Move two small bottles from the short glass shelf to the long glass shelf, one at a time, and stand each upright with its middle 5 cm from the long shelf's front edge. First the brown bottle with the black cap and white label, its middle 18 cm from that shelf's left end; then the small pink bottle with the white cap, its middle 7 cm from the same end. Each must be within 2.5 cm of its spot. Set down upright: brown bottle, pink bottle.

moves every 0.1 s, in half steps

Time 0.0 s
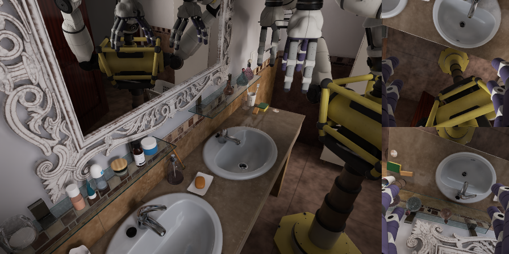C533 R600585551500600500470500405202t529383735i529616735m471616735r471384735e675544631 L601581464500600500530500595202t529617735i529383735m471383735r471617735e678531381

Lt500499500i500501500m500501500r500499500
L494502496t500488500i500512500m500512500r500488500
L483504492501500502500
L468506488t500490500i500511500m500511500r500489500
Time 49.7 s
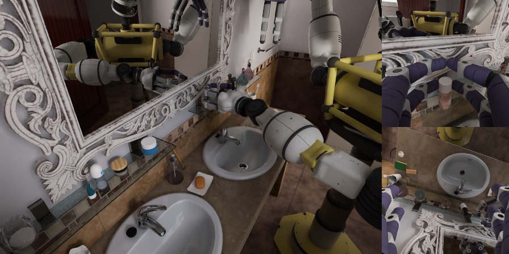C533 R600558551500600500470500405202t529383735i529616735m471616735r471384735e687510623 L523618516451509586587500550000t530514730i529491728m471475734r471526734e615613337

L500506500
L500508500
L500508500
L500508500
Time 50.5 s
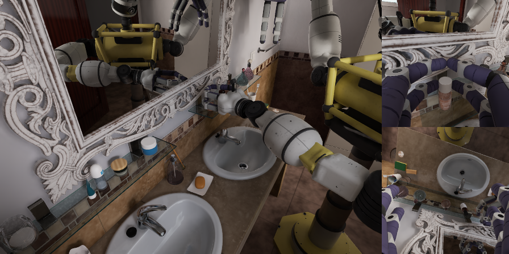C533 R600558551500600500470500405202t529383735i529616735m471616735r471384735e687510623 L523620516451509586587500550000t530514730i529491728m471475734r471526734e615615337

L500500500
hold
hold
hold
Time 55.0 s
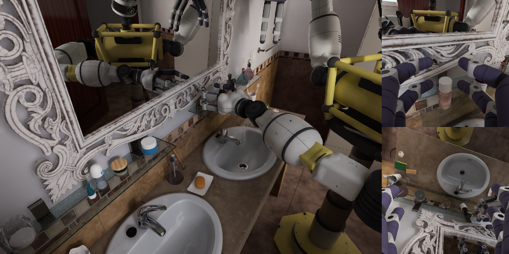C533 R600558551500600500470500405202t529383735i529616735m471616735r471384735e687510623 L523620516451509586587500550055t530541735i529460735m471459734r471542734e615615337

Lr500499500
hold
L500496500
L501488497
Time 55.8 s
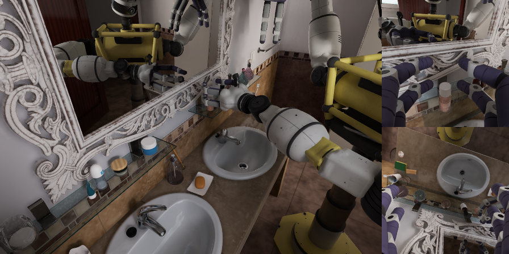C533 R600558552500600500470500405202t529383735i529616735m471616735r471384735e687510623 L525612512450509586587500550055t530541735i529460735m471459734r471541734e617609334

L528464450
L532468444
L534470443
L530476449
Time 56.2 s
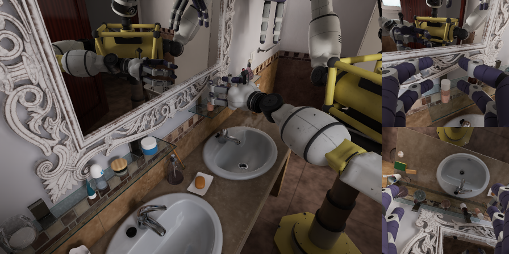C533 R600558551500600500470500405202t529383735i529616735m471616735r471384735e687511623 L532605500450509586586500550055t530541735i529460735m471459734r471541734e623603322

L525480458
L518488472e523466472
L510492482
hold
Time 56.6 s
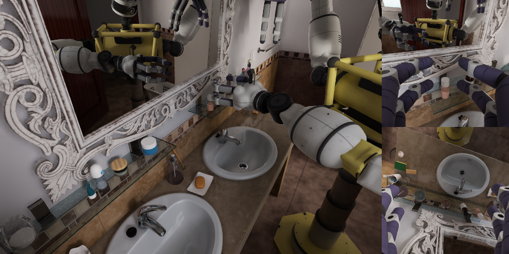C533 R600558551500600500470500405202t529383735i529616735m471616735r471384735e687511623 L535603494450509586587500550055t530541735i529460735m471459734r471541734e628598315

hold
hold
hold
hold
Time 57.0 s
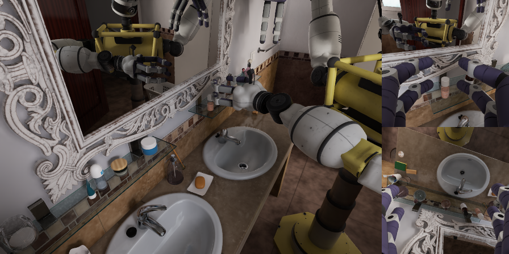C533 R600558551500600500470500405202t529383735i529616735m471616735r471384735e687510622 L535603494451509586587500550055t530541735i529460735m471459734r471541734e628597315

hold
L500498500
hold
hold
hold
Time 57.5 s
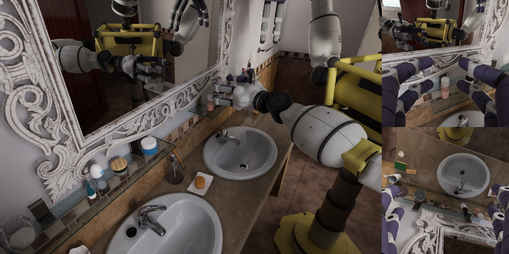C533 R600558551500600500470500405202t529383735i529616735m471616735r471384735e687510622 L535603494451509586587500550055t530541735i529460735m471459734r471541734e628597315

hold
hold
hold
hold
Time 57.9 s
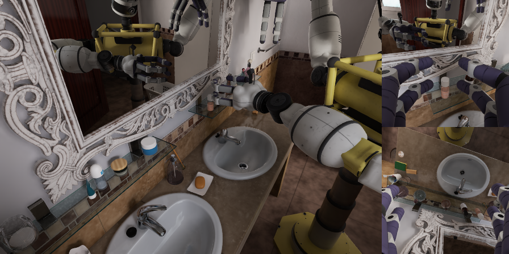C533 R600558551500600500470500405202t529383735i529616735m471616735r471384735e687510623 L535603494451509586587500550055t530541735i529460735m471459734r471541734e628597315

hold
hold
hold
hold
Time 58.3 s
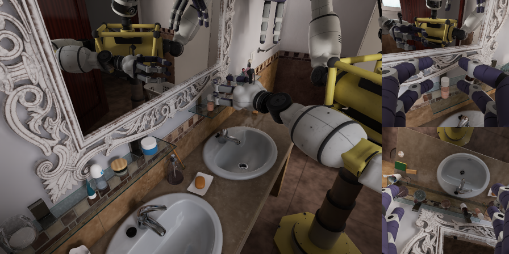C533 R600558551500600500470500405202t529383735i529616735m471616735r471384735e687510623 L535603494451509586587500550055t530541735i529460735m471459734r471541734e628597315

done
